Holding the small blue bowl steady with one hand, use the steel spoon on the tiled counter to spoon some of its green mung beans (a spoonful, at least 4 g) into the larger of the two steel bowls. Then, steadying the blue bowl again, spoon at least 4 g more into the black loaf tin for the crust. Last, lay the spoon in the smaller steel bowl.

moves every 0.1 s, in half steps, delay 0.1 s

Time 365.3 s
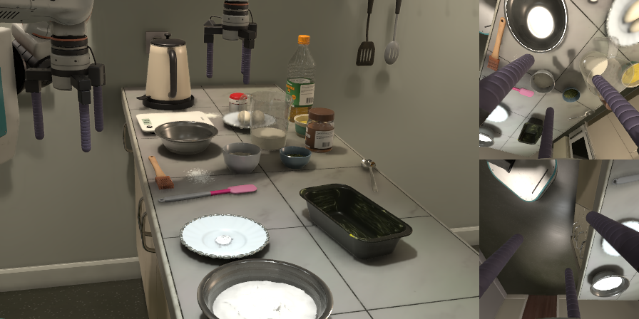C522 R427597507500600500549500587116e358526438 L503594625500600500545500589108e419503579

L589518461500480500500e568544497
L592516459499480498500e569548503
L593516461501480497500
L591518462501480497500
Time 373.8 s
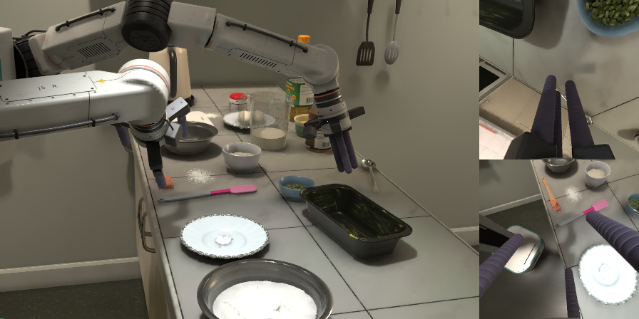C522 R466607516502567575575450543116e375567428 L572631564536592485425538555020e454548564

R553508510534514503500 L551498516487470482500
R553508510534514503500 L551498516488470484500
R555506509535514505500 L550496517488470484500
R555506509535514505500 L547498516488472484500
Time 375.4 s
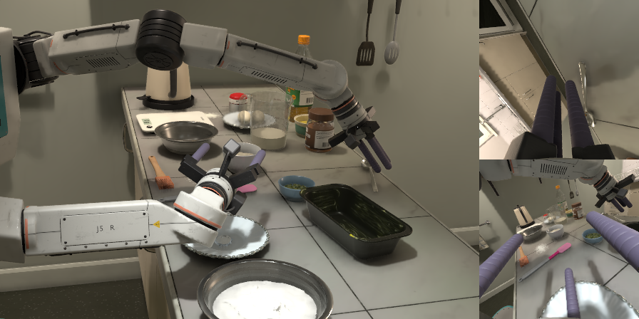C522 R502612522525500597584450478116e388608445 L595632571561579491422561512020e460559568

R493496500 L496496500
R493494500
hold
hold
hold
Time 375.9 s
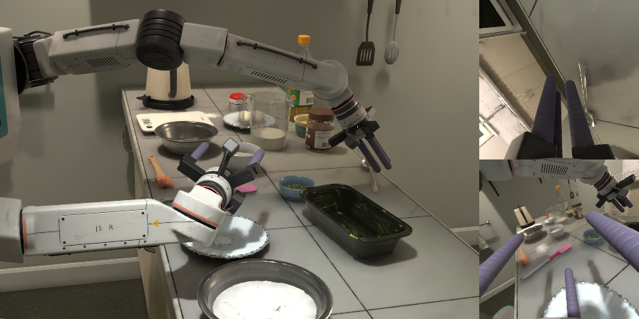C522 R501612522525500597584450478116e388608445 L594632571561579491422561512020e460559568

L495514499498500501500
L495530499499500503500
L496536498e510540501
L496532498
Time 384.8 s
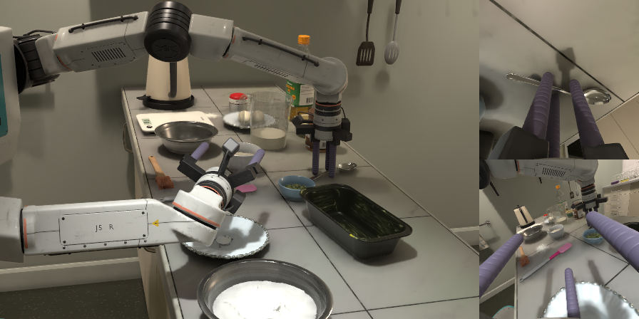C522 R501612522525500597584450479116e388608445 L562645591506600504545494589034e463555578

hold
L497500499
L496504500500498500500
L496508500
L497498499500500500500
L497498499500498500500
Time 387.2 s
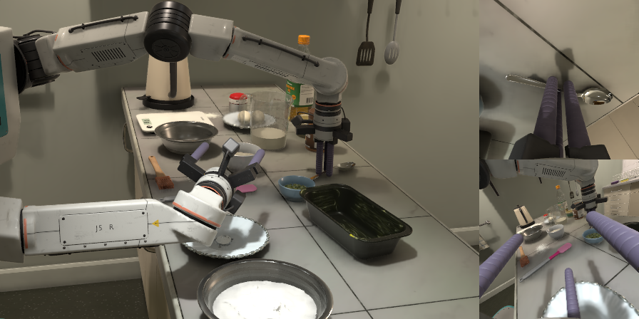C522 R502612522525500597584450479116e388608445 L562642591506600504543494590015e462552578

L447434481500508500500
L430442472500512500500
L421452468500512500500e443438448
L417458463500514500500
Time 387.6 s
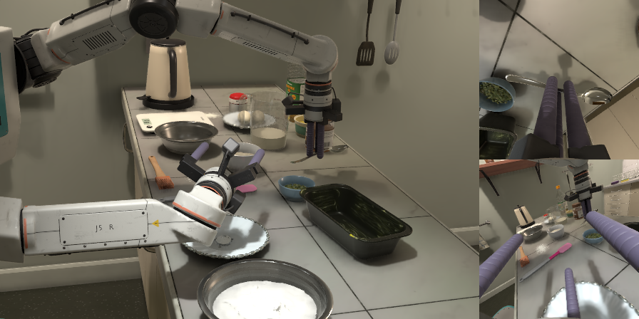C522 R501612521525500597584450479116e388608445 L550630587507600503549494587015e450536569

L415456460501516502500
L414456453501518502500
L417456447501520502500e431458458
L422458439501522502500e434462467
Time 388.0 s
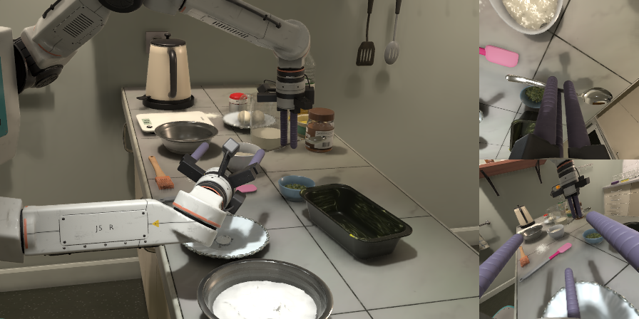C522 R501612522525500597584450479116e388608445 L532621578507600503559493581015e433523559

L426460435501524502500e439452495
L429462431499526503500e444444519
L429462428498526501500e449444532
L431462427498528501500e451452531
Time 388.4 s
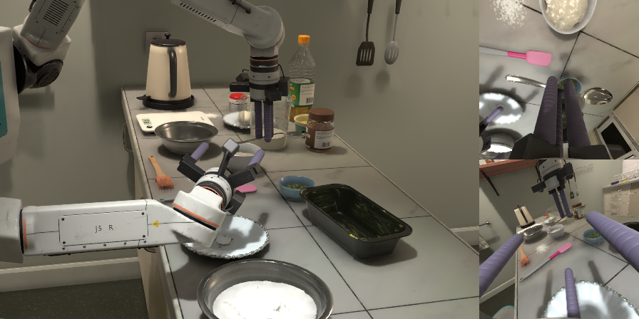C522 R501612521525500597584450479116e388608445 L519614565507600502571493570015e422514559

L433460426501528502500e457462530
L438460423501526502500e465468528
L443460420498526501500e472476524
L452460415498526501500e480488510
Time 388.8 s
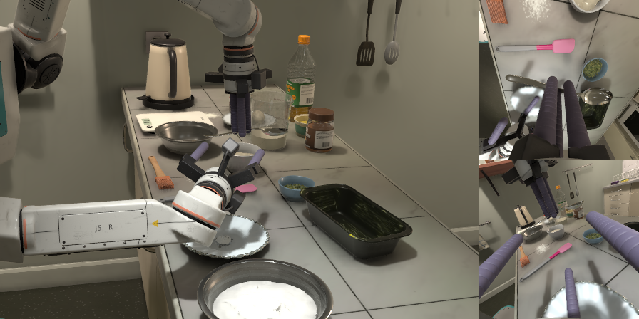C522 R501612521525500597584450479116e388608445 L505606549508600501584493554015e410504566

L464462412499526503500e498496508
L480462407499524503500e515504502
L491462407498522501500e522512489
L498468418500518500500e530516492
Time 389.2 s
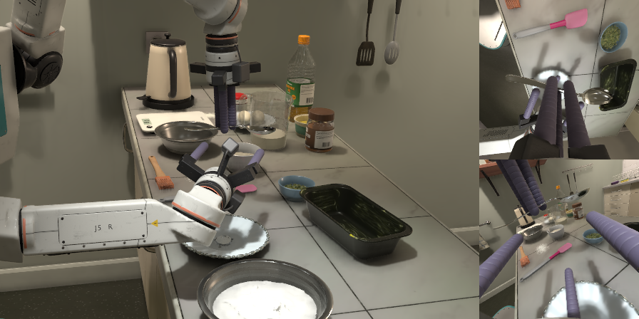C522 R501612521525500597584450478116e388608445 L497596527507600499593494535015e407502567

L501474434500514500500e537516499
L502484464
L500492488497502499500
hold
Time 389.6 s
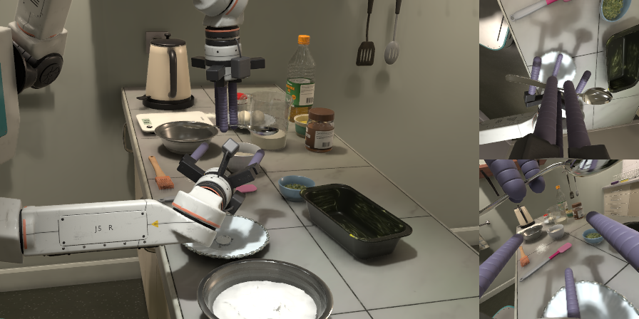C522 R501612521525500597584450478116e388608445 L498592515507600499596494527015e411504567

hold
hold
hold
hold
L499498503
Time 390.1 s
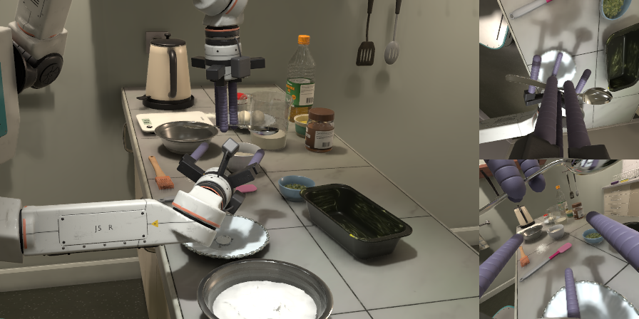C522 R501612521525500597584450478116e388608445 L497592515507600498596494527015e411503567

L501500502
hold
hold
hold
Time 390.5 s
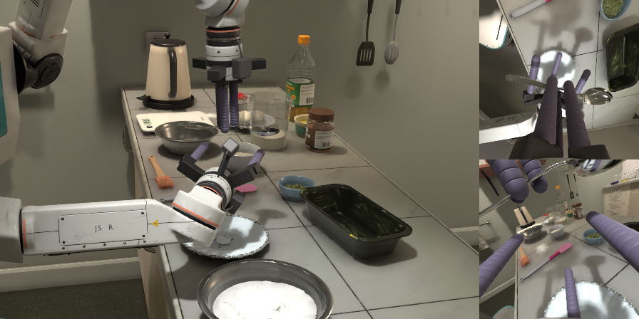C522 R501612521525500597584450478116e388608445 L498592515507600498596494527015e411504567

L498506504506504499500
L498516504514506496500
L498526501516506495500e512520474
L498528501516506495500e519518484
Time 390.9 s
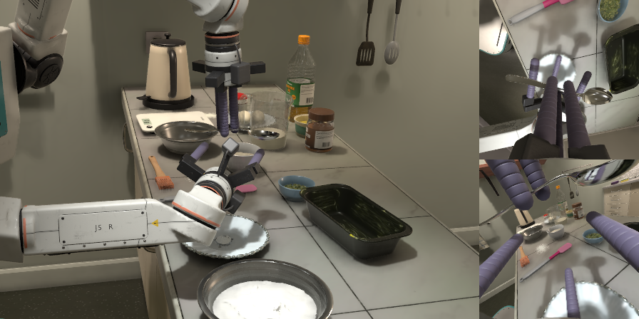C522 R501612521525500597584450478116e388608445 L498596516509599506597490523015e412506563

L498528504511504498500e523514491
L497524502504502500509e521510497
L497514502e516508500
hold
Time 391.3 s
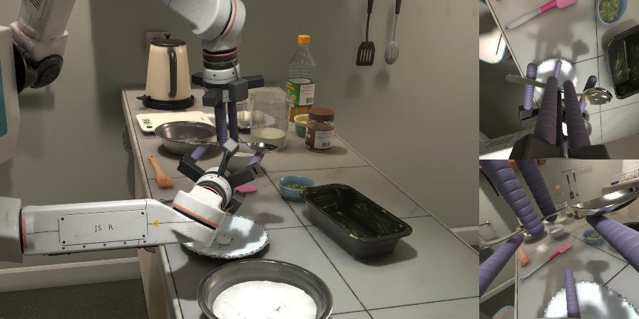C522 R501612521525500597584450478116e388608445 L498601516510599511597488521020e414507563

hold
hold
hold
hold
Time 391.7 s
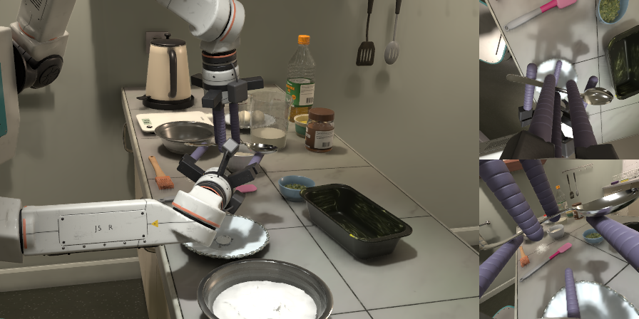C522 R501612521525500597584450478116e388608445 L498601516510599511597488521024e414507563

hold
L499500503495502491500
L499504503490502483500e481484516
L498504501485502474500e474476527
L498506501483504471500
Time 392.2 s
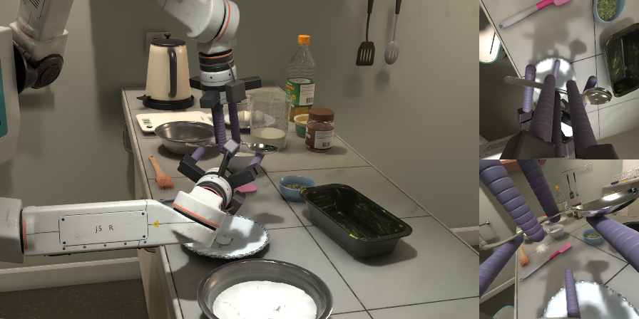C522 R501612521525500597584450478116e388608445 L498602516516598507596483520024e411505565

L498506501482504469500
L498506501482504469500
L500504500482504469500
L500504500482504469500
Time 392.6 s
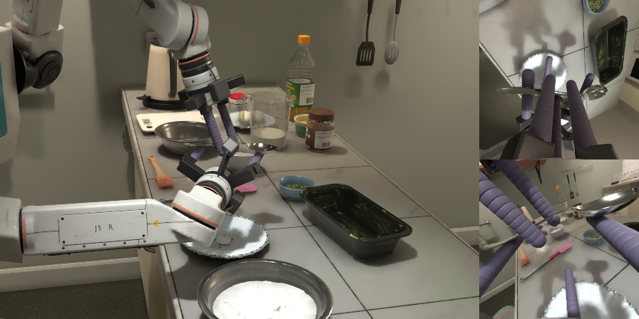C522 R501612521525500597584450478116e388608445 L498604516538592494591464521024e401499569

L498502501484504473500
L498500501488502479500
L498500501493500488500
hold
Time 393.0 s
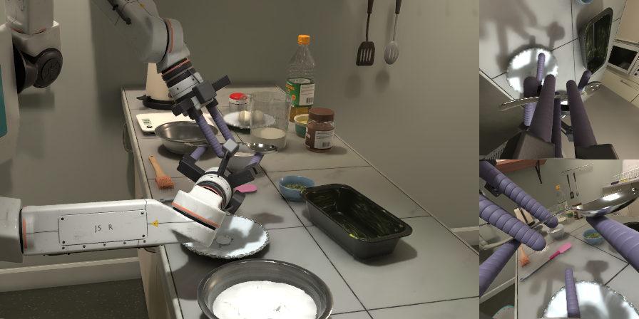C522 R501612521525500597584450479116e388608445 L498605516556581482583449524024e391497567

hold
L498498501498500501490
hold
hold
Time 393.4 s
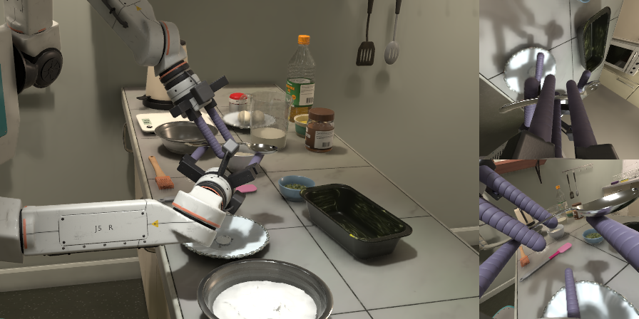C522 R501612521525500597584450478116e388608445 L498605516556581481582449525024e391497568

hold
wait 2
L499498503500500500497
hold
hold
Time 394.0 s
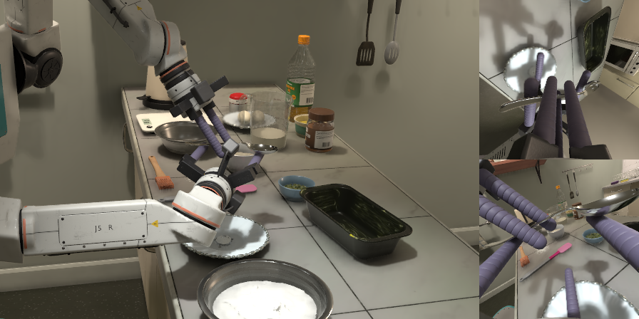C522 R501612521525500597584450478116e388608445 L498605516556581481582449525016e391497568

hold
L498474501
R497498499 L498448504500502500500
R496502489496504498500 L500428516502506503500
R495508480492506495500 L503424528504510507500
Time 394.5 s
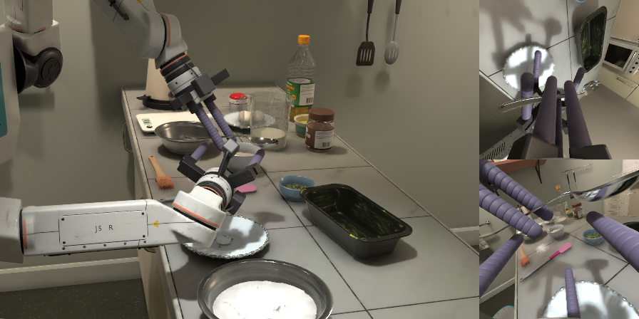C522 R501612521525500597584450478116e387608444 L498598516555581481583449524016e390494574

R497506483e495510499 L504448523
R498502497e501522513 L502482511502502503500
Re504528519 L500498500501500502500
Re501528518
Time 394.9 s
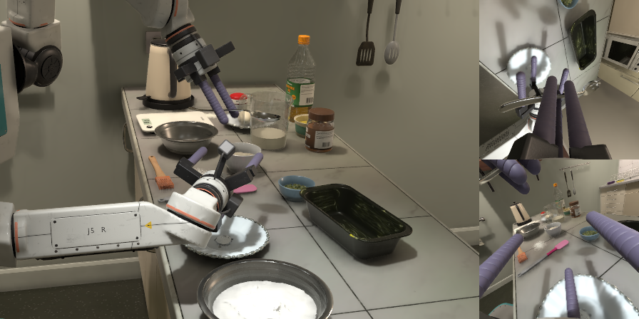C522 R501613518527503596582448478116e386612445 L499589520551583480585452519016e392492581

Re502528520
Re503526521
Re503526521
Re504524523
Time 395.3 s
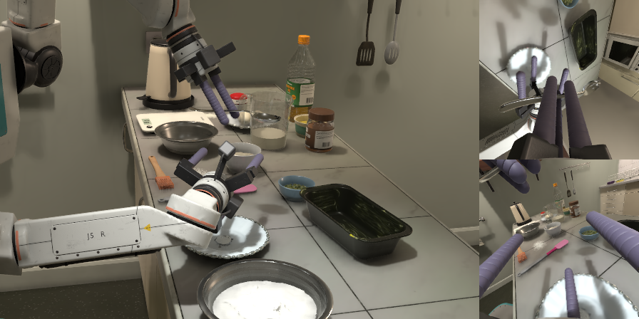C522 R501613518527503596582448478116e386618448 L499589520552583480585452520016e392493581

Re505524525
R499498503499502498487e504522523 L499496505500502500500
R501502506495504496500e503512512 L500484516502506503500
R505502509491506493500 L504472526502508508500e538494556
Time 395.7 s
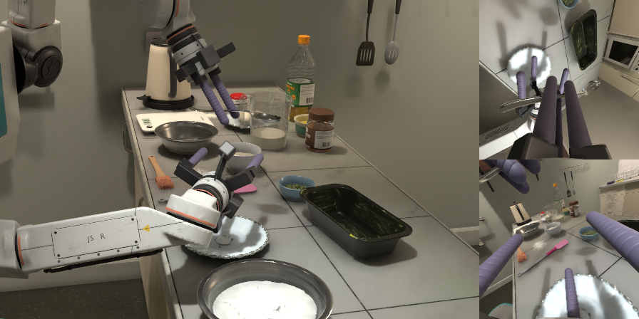C522 R501614518528503596582447478115e386622451 L499590520551583480586452519016e392492582

R507504512490508494500 L507468531503510510500e555498581
R508504514490508494500 L509466534502512508500e558502586
R511506514488510491500 L511464542505514509500e557508585
R516506523483514487500 L516456558511520514500
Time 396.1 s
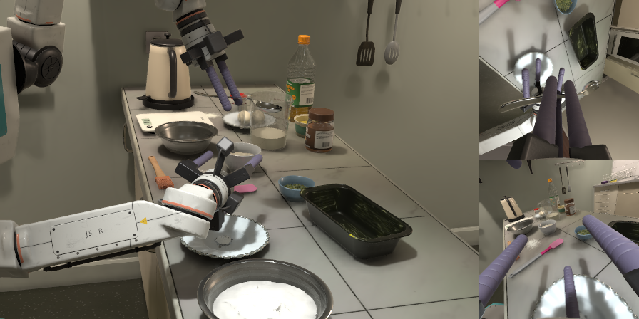C522 R503615520533508594579442477103e385623451 L501583526544587478590457511016e400491598

R521510532477518486500 L522454573515526517500
R524508537476520484500 L526458580516528519500
R525508534476520484500 L527464577518528519500
R524508532476518484500 L530468573517528518500
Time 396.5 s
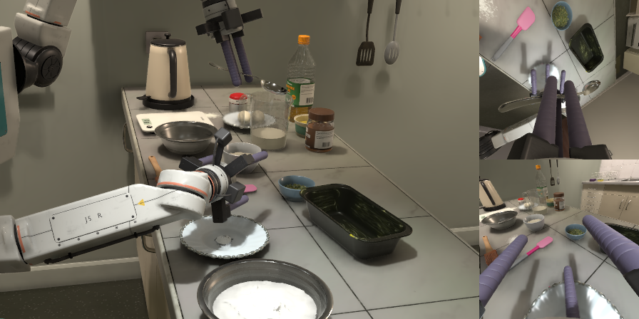C522 R508617527546518587569431478103e384624451 L506574541530593480594468491016e412495616

R523506531476518484500 L530470570519528517500
R521506532476520484500 L532472569519526517500
R521506532475520482500e511492507 L532476565519526517500
R523508531475520482500e514496515 L533480564519528517500
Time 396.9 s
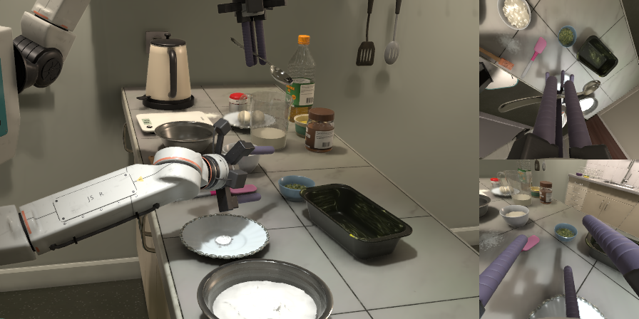C522 R514619534560526576557420483103e386622451 L513568557513598488593483468016e423501621

R523506531476520484500e517492518 L535486563521528516500
R523504531477520486500e520486518 L536494560521526516500
R522504529477518486500e523482519 L533504555520526514500
R518504526479518484500e521482520 L531518549519524512500
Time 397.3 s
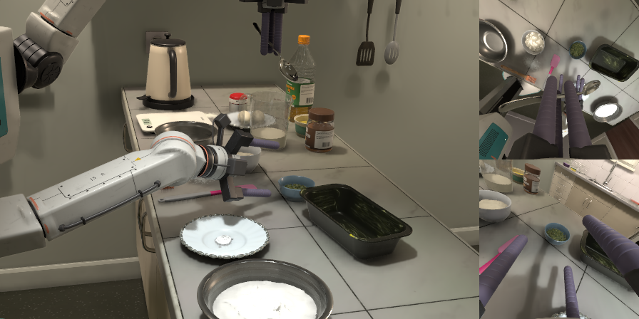C522 R519621541573530561544411491103e389620454 L522565572500600501586501448016e434508616

R517502525479518484500e520488525 L529532545518522510500
R517502525480516486500 L525550539514520508500
R520504525480516486500 L518568531512516504500
R517502525480516486500 L515580526511514503500
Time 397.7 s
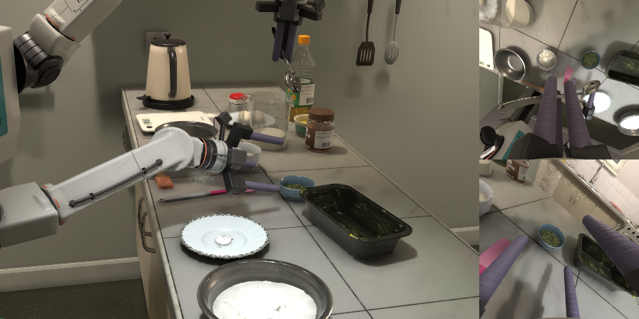C522 R525623548584530545533405502103e394619462 L529575582492598515573516434016e444517612

R512500521483514487500 L515588521513512502500
R509498511488512491500 L514594520513512502500
L513594518511514503500
L511584519508512502500
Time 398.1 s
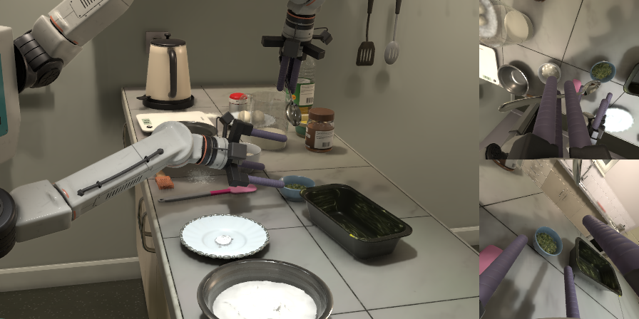C522 R528623552590527534526404510103e396621468 L533595588491596525566525429016e450523612

L509568515507510500500e527538498
L505544509504506500500
L500518504
hold
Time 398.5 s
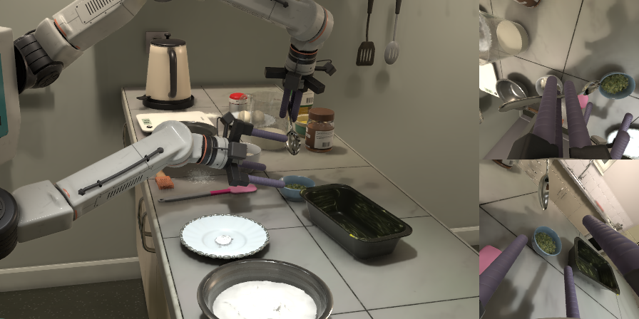C522 R528623552590528533526404510103e396622468 L536609591491595530561529426016e453528612

hold
hold
hold
hold
R497500499 L495496496
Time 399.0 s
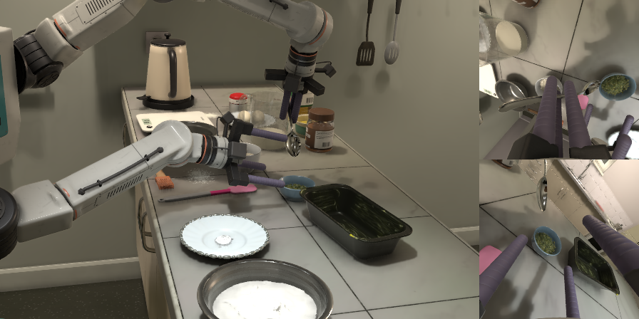C522 R528623552590527533526404510103e396622468 L536609591492595530561529426016e453528613

R497500499
hold
hold
R513510506
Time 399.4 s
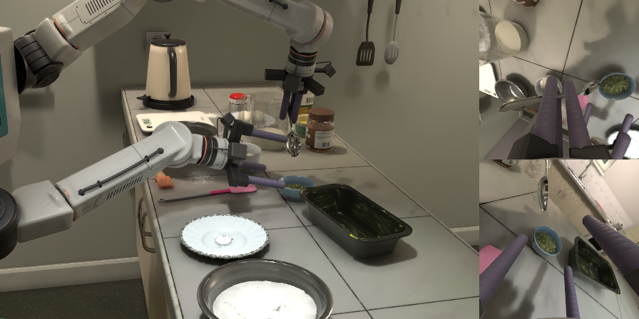C522 R528624552590527533526404510103e396622468 L536609590492595530561528426016e453528612

R529522510
R537528515
R537528515
R536526513
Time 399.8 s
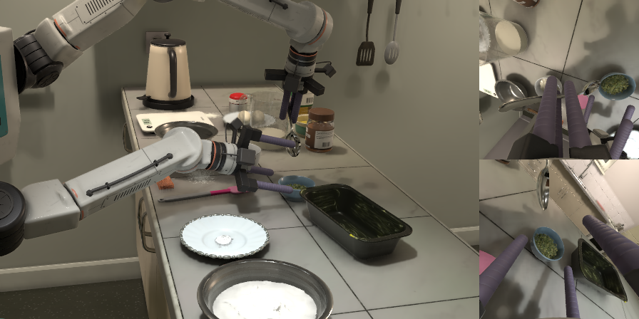C522 R535629554590528534526404510103e399621476 L536609590492595530561528426016e453528612

R532522511
R528518511
R524514509
R513508506
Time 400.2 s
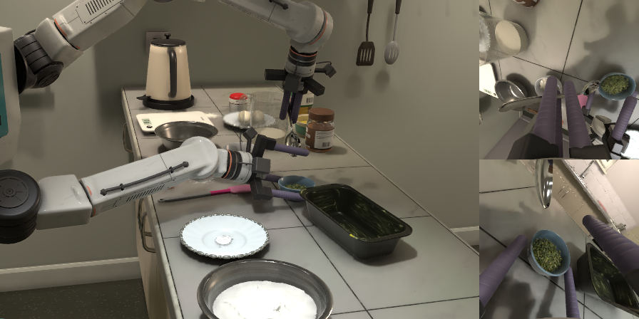C522 R543634557590527534526404510103e402619485 L536609590492595530561528426016e453528612

hold
hold
R496496498500500500486
hold
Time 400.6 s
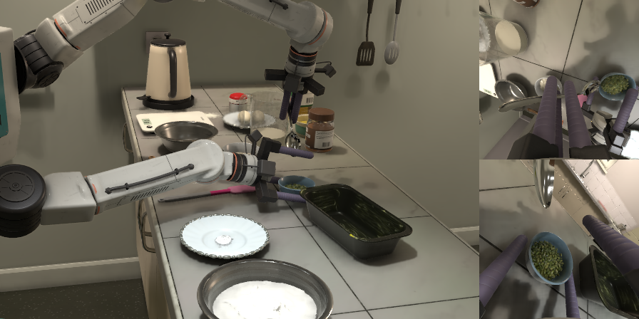C522 R544635558590527534526404510103e402619486 L536609590492595530561528426016e453528612

hold
hold
hold
hold
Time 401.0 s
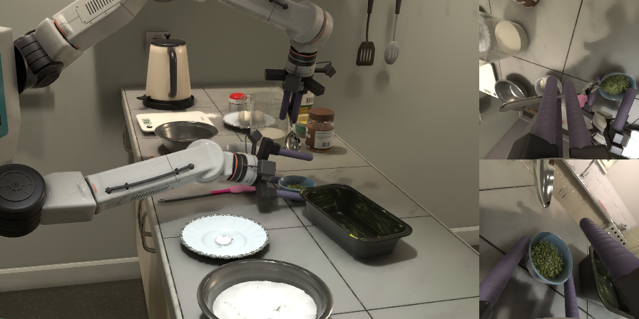C522 R544635558590528534526404510092e402619485 L536609590492595530561528426016e453528612

hold
R495496499500500500506
hold
hold
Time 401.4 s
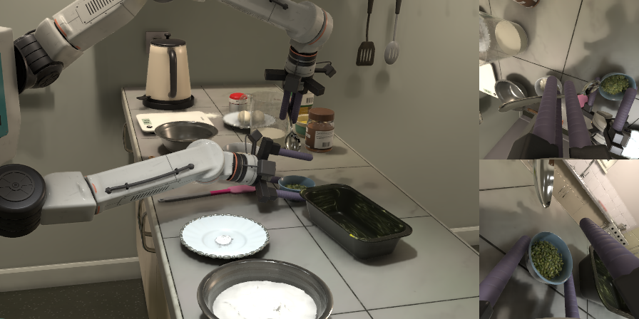C522 R544635558590528534526404510092e402619485 L536609590492595530561528426016e453528612

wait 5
R496494500
hold
R496496500
hold
hold
L498510485504500500500
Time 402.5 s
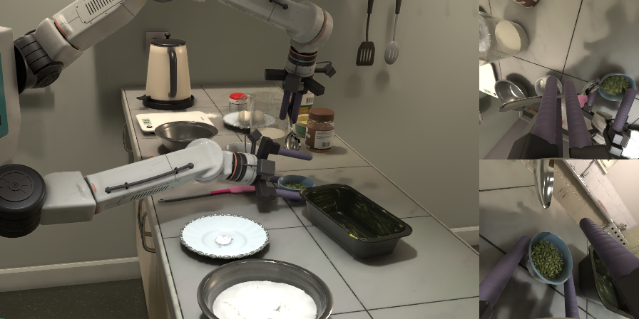C522 R544635558590528533526404510092e402619485 L536609590492595530561528426016e453528612

L500524469507500500500
L502530460508500502500
L502530460507500500500
L501528467504502500500
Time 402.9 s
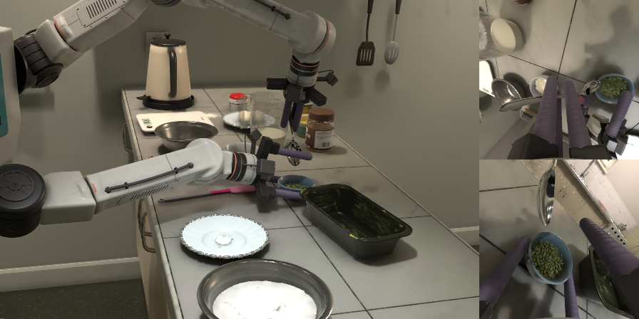C522 R544635558590528533526404510092e402619485 L537615584491593535561533428016e456532603

L500524477503502501500
L498522485502500499500
L498520489
L498518489499500498500
